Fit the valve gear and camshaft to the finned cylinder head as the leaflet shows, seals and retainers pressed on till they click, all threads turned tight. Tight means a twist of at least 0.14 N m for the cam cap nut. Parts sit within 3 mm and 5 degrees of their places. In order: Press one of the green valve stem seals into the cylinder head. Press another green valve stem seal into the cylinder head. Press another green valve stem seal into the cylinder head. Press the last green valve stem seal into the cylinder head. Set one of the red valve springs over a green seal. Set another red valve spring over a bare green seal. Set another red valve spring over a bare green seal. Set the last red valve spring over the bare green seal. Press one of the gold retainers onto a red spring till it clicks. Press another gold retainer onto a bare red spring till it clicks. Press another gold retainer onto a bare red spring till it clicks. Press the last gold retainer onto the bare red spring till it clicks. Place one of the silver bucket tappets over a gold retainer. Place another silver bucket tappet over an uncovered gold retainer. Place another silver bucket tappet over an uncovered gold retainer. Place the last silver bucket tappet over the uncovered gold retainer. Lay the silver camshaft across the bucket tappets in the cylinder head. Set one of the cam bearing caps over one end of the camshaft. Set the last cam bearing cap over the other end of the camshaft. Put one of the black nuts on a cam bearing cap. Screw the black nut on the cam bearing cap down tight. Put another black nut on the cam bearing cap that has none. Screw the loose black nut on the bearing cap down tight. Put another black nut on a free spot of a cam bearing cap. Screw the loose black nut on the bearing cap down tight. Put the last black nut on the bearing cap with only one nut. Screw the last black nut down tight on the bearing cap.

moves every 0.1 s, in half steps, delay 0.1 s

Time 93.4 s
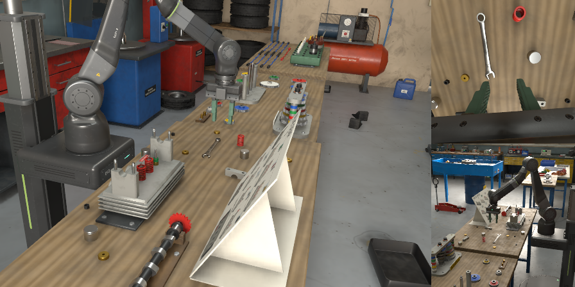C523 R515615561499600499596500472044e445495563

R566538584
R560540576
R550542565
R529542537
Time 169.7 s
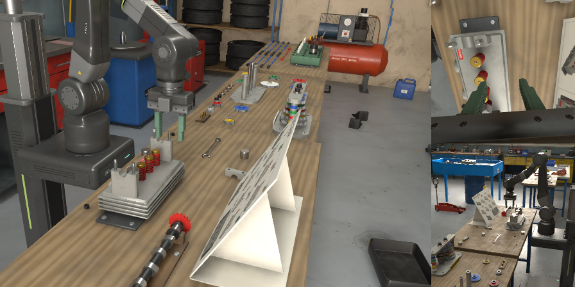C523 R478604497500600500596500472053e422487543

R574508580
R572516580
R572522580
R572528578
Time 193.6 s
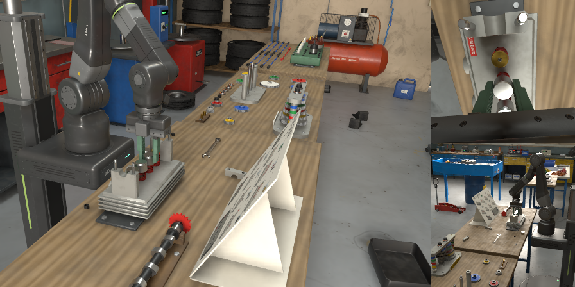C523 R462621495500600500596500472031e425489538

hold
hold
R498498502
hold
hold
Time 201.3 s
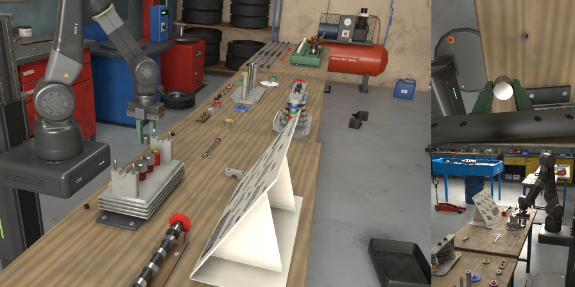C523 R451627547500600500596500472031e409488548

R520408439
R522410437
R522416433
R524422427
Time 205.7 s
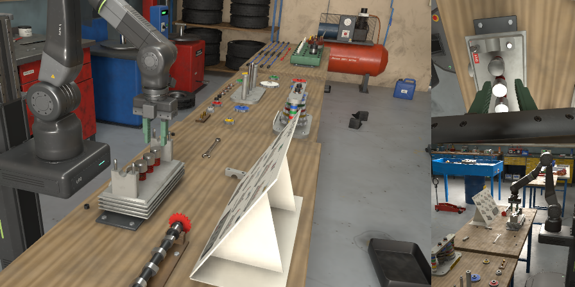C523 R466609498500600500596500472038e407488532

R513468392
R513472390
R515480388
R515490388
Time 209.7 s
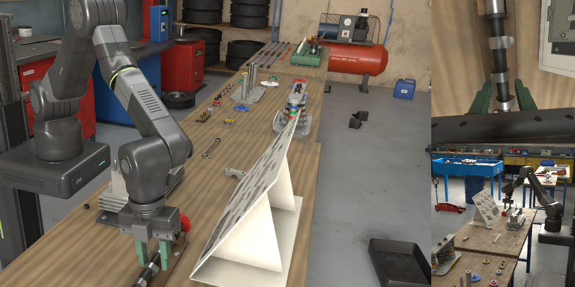C523 R478638409509600497596490472028e438523476

hold
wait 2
R498480502
R498458504
R496426512
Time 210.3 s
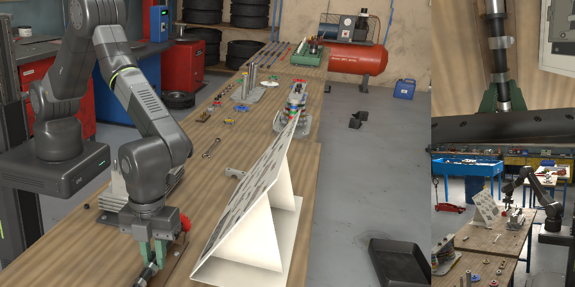C523 R478637409509600497596491472019e437522477

R495404526
R488408552502500502500
R482422575502500504500
R479436589502500506500
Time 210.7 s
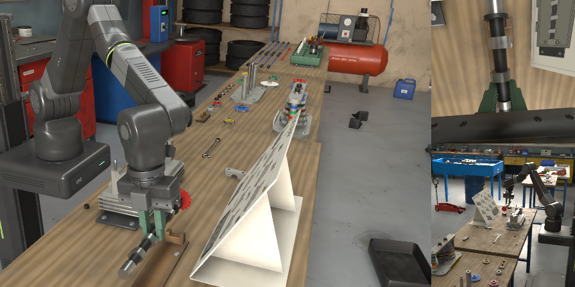C523 R476620416508600498596492472019e431510487

R477442595502500504500
R477446597504500504500
R477446599504500506500
R477446599502500506500
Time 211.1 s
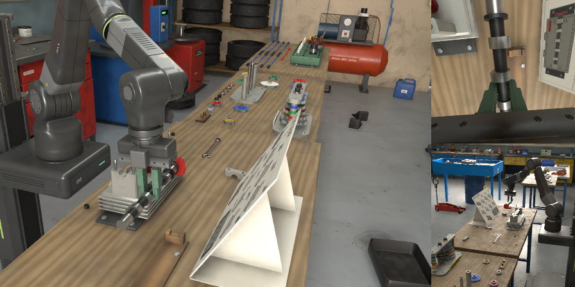C523 R472610433505600498596495472019e425501499

R477446599502500506500
R477448599
R477452599502500502500
R477456601502500502500
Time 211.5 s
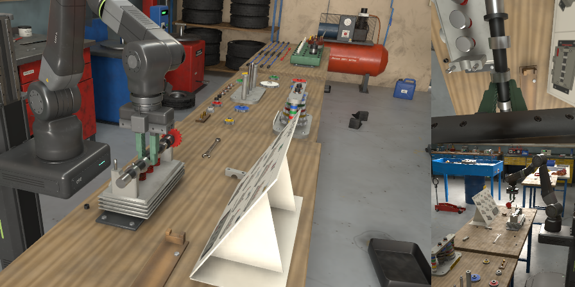C523 R468600454501600499596499472019e415493514

R477462603
R477478605
R477496603
R481522587
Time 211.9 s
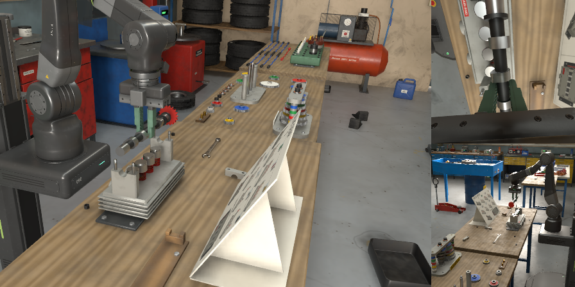C523 R463593475500600499596500472019e403487528

R486544564502500498500
R493558538
R497560518
R498552506
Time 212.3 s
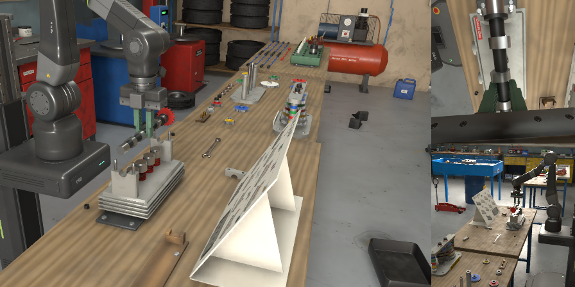C523 R460602489501600499596499471019e400487531

R500538502
R500518500
hold
hold
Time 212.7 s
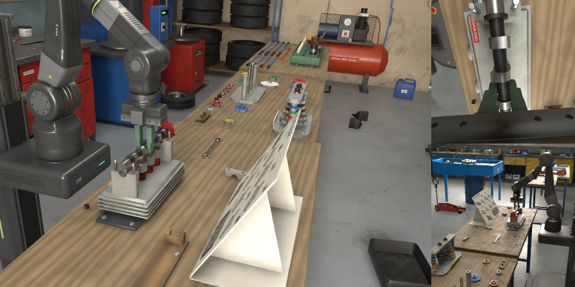C523 R460612490500600499596499472019e406488529

hold
R498494502
R498494502502500500500
R498498502
R498502500
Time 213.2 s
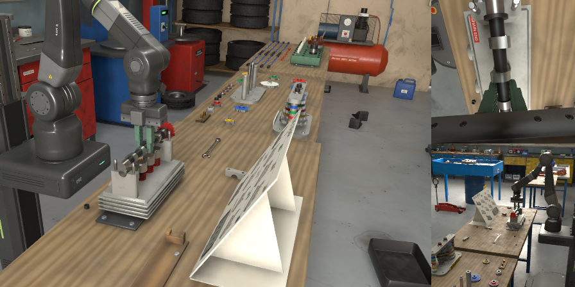C523 R460612490500600500596500472019e406488529

R498506500
R498508502
R500510502
R500508502
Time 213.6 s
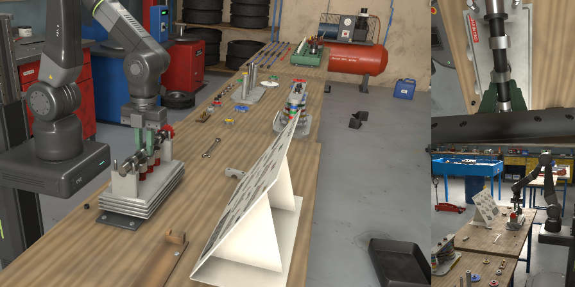C523 R460614490500600500596500472019e409489528

R498504502
hold
hold
R498502502500500500515
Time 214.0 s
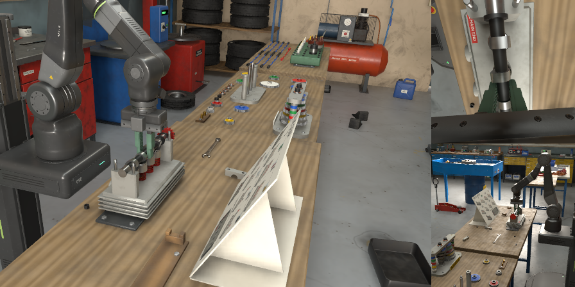C523 R460616490501600500596499472019e410489527

hold
hold
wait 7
R500500498
hold
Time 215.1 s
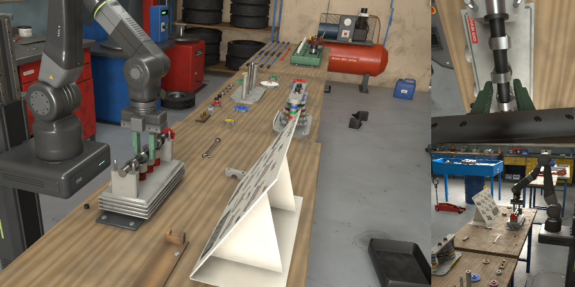C523 R460616490500600500596500472034e410489527

hold
R498498500
hold
R498496500
R498482500
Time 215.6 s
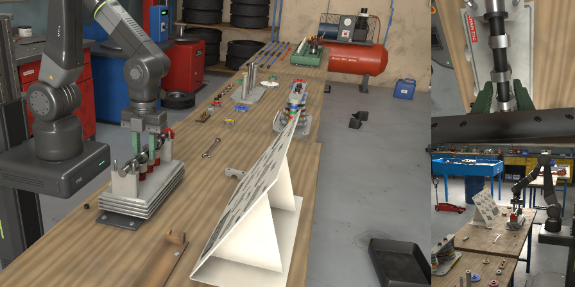C523 R460616489500600500596500472034e410489527

R502462502500500500540
R518444511500500500540
R539438521500502500540
R563446532500502500540
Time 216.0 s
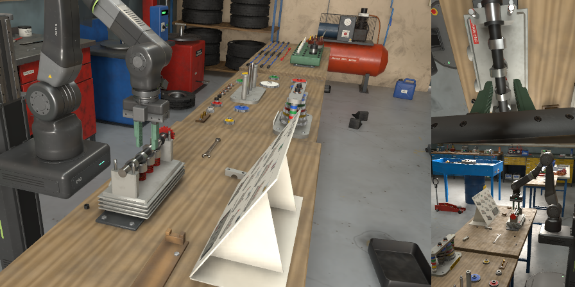C523 R462607491501600500596499472034e405488529

R583464542500502500540
R593482547500500500531
R595494547500500500500
R591510545500502500500
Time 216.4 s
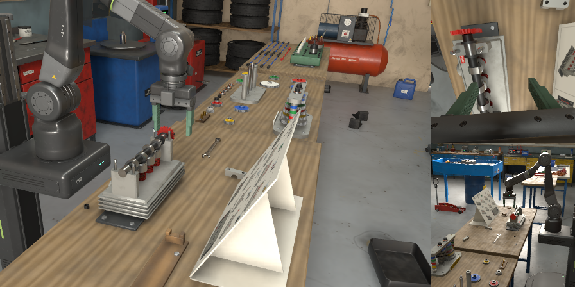C523 R483601501500600500596500471088e413489532

R589524545
R587538543502502500500
R585546542
R581554540
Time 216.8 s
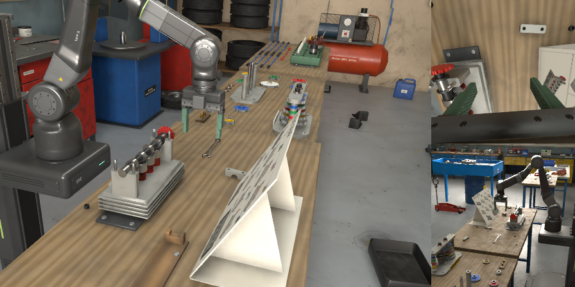C523 R502608510499600500595501469088e430496533

R577556540500502498500
R577558538
R573558538
R561558530
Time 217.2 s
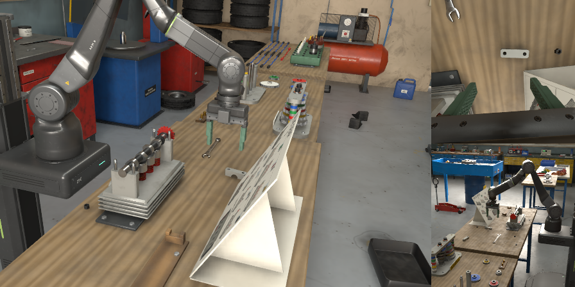C523 R517619517499600500595501468088e443503535

R545556523
R524550511500502498500
R506538506
R498520500
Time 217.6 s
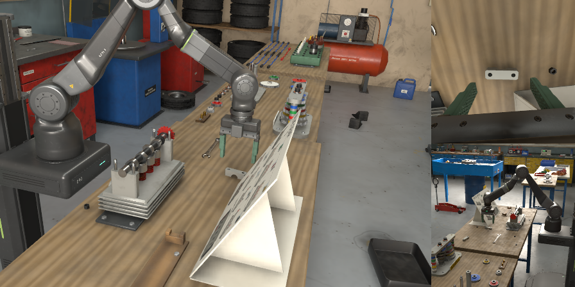C523 R525632521500600500595500468088e456513538

hold
hold
hold
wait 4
R496514500500508500500
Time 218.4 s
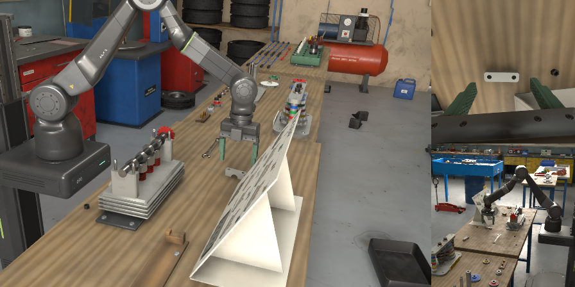C523 R525632521500600500595500468088e456513538

R494528502500516500500
R494536504500516500500
R496536502500512500500
R498534500
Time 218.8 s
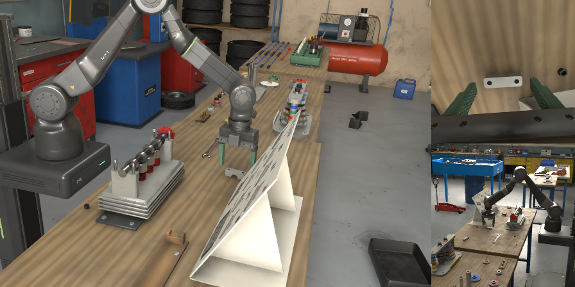C523 R525639522500600500591500458088e460516538

R498530500
R498516500
hold
hold
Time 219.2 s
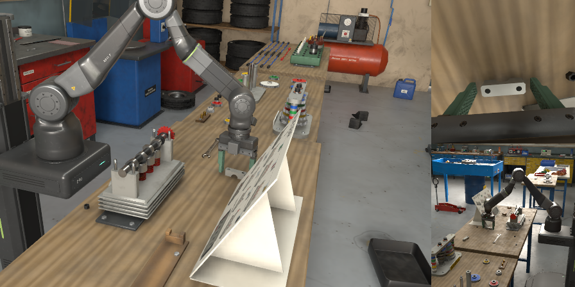C523 R524644522500600500590500457088e462518538

R498498498500500500460
R498500500500500500460
R498500500500500500460
hold
R498498500500500500460
R498498500500500500490
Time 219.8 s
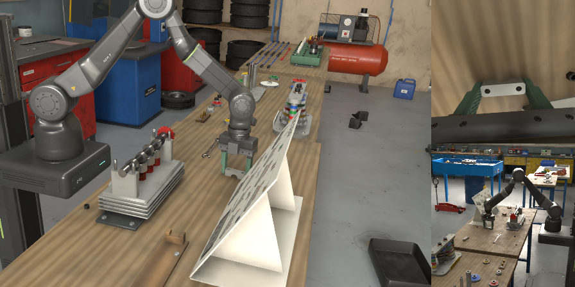C523 R524644522500600500590500457067e462519538

R498498500500500498490
R498498498502500498490
hold
R498498500500500500500
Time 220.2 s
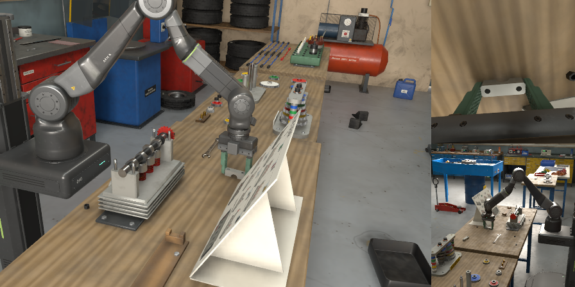C523 R524644522500600501590500457067e462518538

hold
R498498500
hold
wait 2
R498478500
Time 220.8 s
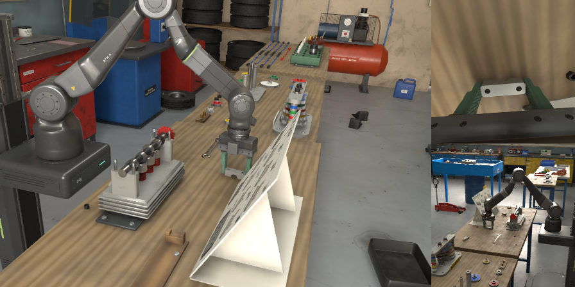C523 R524644522500600500590500457067e462518538

R496456498
R480436485500498500500
R459428467
R441432452500496500500
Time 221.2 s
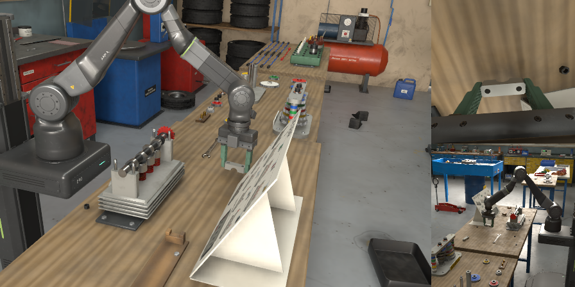C523 R523636521500600500591500458067e457514537

R426444440
R420452436500496502500
R420452434500496502500
R420452434500494500500
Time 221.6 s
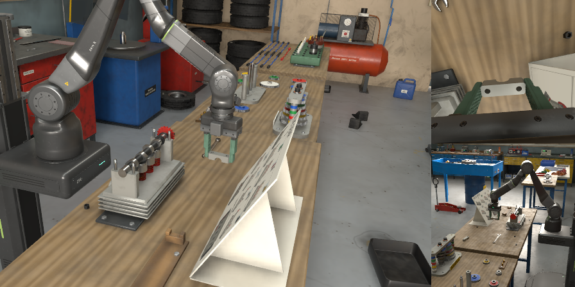C523 R507622507500600500592500461067e440501530

R418452434500494500500
R418452436
R420452436498496502500
R420456434498494502500
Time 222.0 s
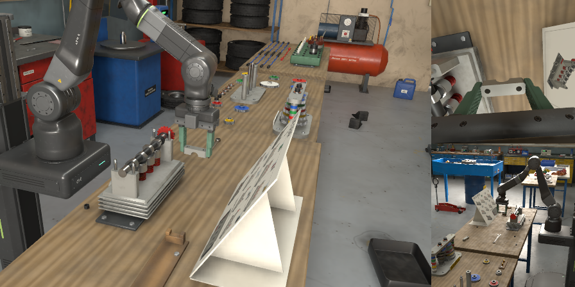C523 R492614495501600501593500463067e428495527

R418458434500494500500
R418460434500496500500
R416462432498496500500
R416468430498496500500
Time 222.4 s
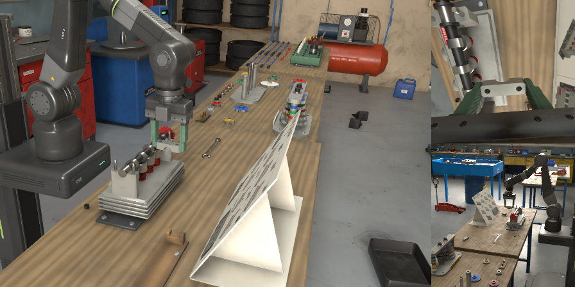C523 R472604479501600501595500467067e411490524

R416474432500494502500
R422484436500494502500
R432496444
R457516467
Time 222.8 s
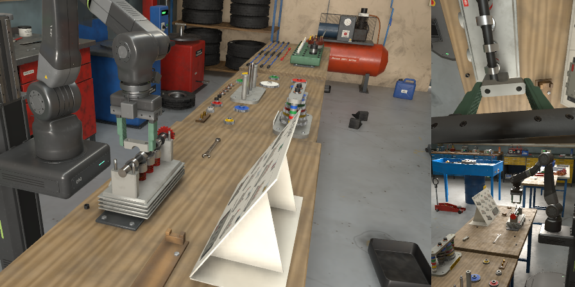C523 R455599465501600501596500471067e404488522

R484530488
R498524498
hold
hold
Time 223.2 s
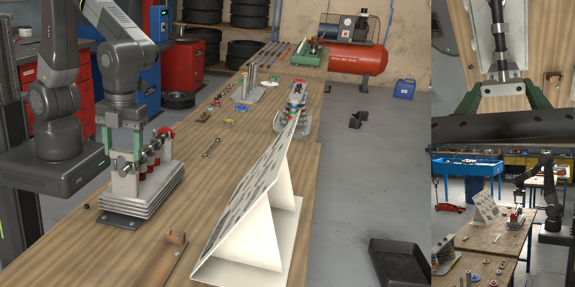C523 R452604462500600501596500471067e406489520

R500498502
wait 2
R500500502
R502500504
hold
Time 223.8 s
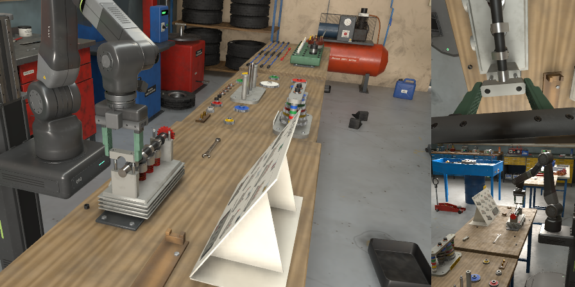C523 R452604462500600500596500471067e406489520

hold
hold
R498508502500498500500
R498518502
R500514500
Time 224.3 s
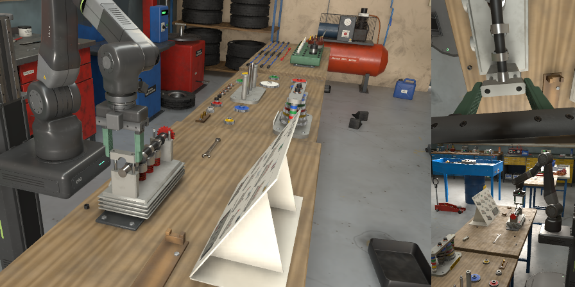C523 R452605463500600500596500472067e406489520

R500504500
hold
hold
R498510502
R498520502
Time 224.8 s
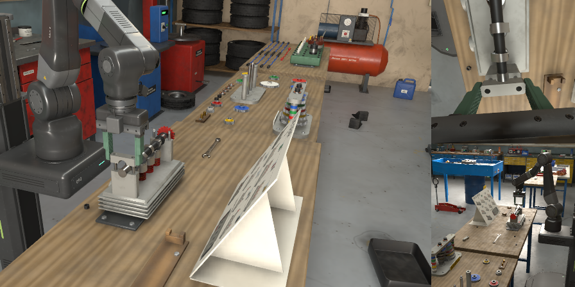C523 R452607462500600500596500472067e407490519

R500520502
R500516502
R500514502
R498512500
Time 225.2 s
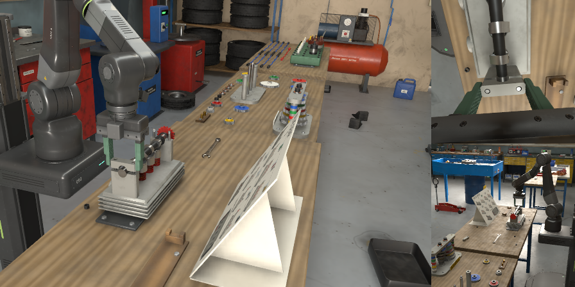C523 R452611463500600500596500472067e410490517

R498508500
hold
hold
R500500502500500500512
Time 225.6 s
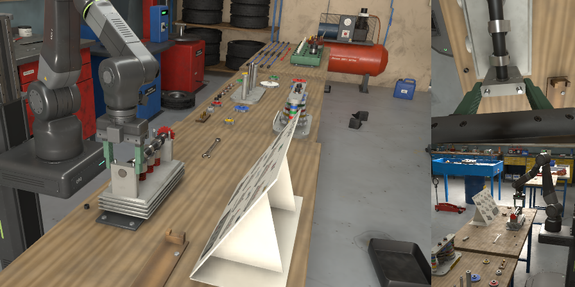C523 R452612462500600500596500472067e411491516

hold
hold
hold
hold
hold
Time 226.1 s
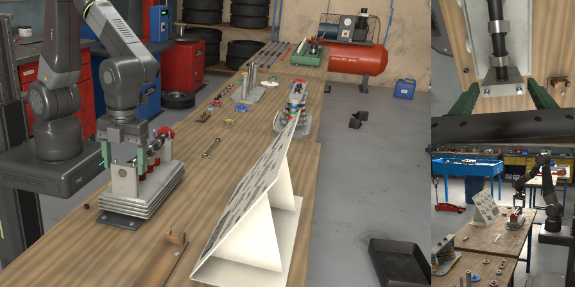C523 R452613462500600500596500472079e411491516

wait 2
R498478502
R502456504500500500509
R517438518500494500500
R535436537500488500500
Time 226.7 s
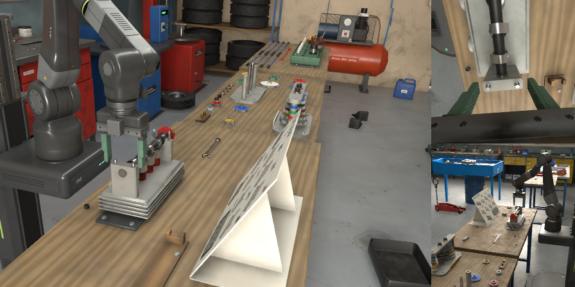C523 R453605464500600500596500473088e407489520

R558458558500480500500
R574486574500474500500
R582504582500472500500
R582510584500472500500
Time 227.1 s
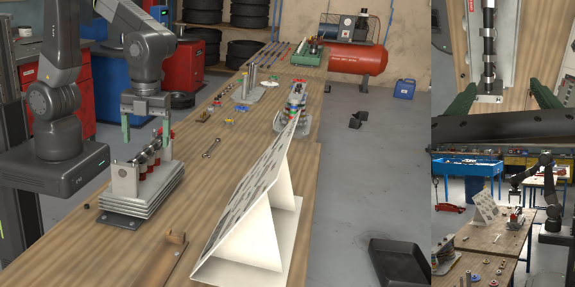C523 R466599476500600500599500488088e407489525

R582514582500474500500
R582516580502474498500
R582518580502472498500
R580518582502468500500
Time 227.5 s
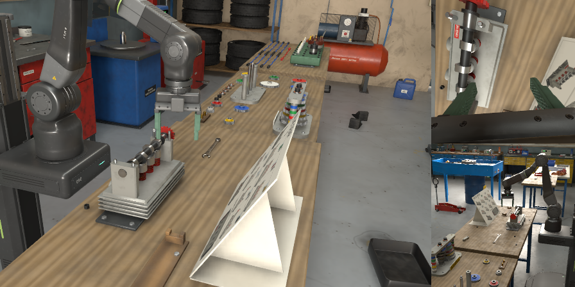C523 R483602493500600500600500508088e415490528

R580520582500468500500
R582522580500470498500
R582522580502472498500
R580522580502472498500
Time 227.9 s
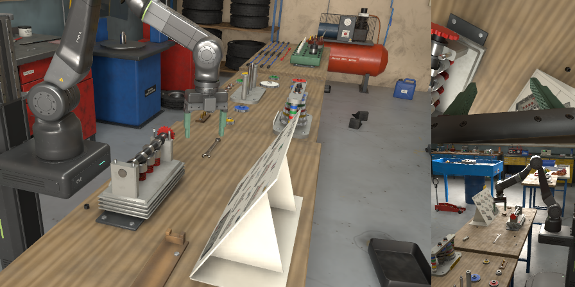C523 R501607510500600500595500530088e427495533

R578522578500472498500
R578522578500472500500
R580522580502472500500
R580522580502472498500
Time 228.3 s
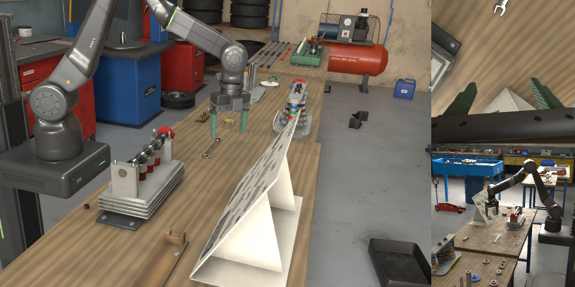C523 R521612529499600500586501551088e444504541

R578522578500472498500
R578522578500472498500
R580522578502472500500
R580522578502472500500
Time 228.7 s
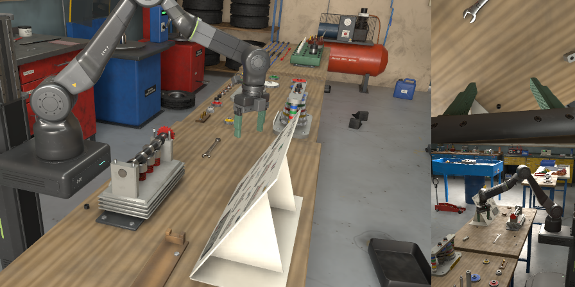C523 R536617544500600500575500566088e454511547

R580522578500472498500
R578522578500472498500
R578522578500472498500
R578522576502472498500
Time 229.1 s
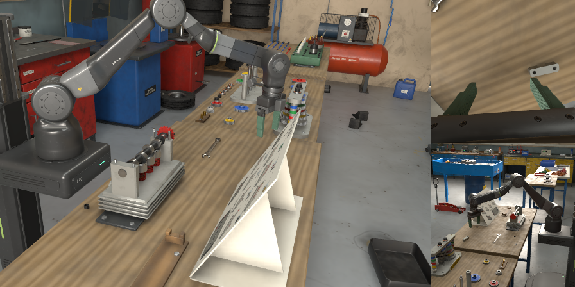C523 R554622560499600500560501580088e466526556

R572524570502474498500
R560528558500478500500
R537536535500486498500
R514538514
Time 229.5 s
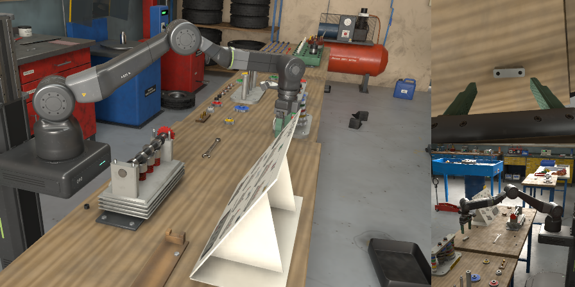C523 R569629575499600499544501590088e479550566

R500522500502500498500
hold
hold
hold
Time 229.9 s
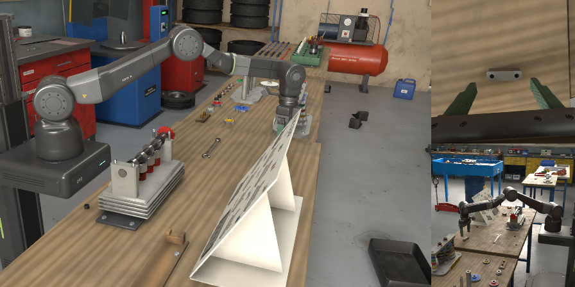C523 R569633575500600500544500590088e479551566

hold
hold
hold
R496496496
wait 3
